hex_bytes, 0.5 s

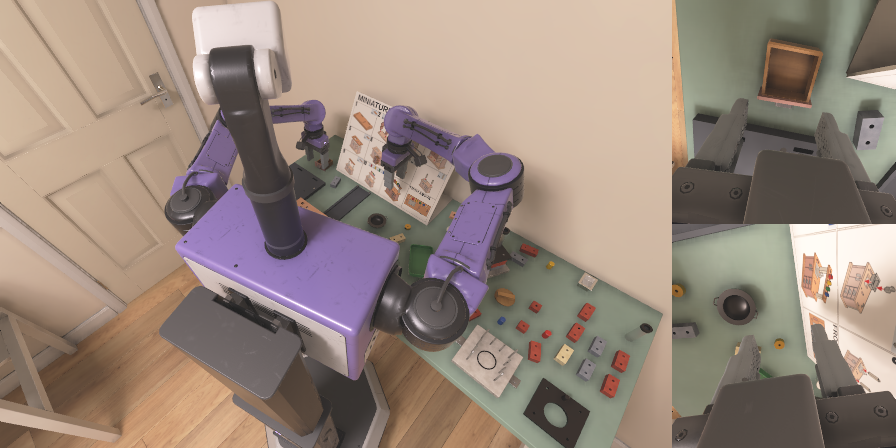R 147 726 756, 0 100 0, 69 0 72, 51. L -114 831 982, 0 100 0, 75 0 -66, 66. Base. Camera 865, -4 78 63, 100 5 0

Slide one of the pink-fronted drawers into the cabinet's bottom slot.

80080080080080080075A80A7F48CA8008008004B5800800800
